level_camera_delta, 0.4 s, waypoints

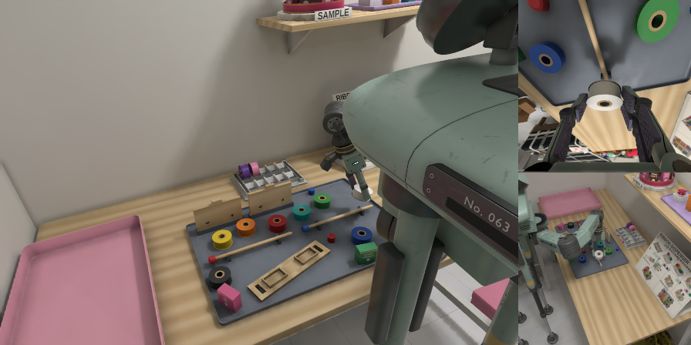R 262 567 830, 35 94 3, -11 1 99, 54. Base. Camera 668, -4 51 86, 100 7 0

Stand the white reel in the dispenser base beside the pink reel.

R403467595492490552490 B500500500
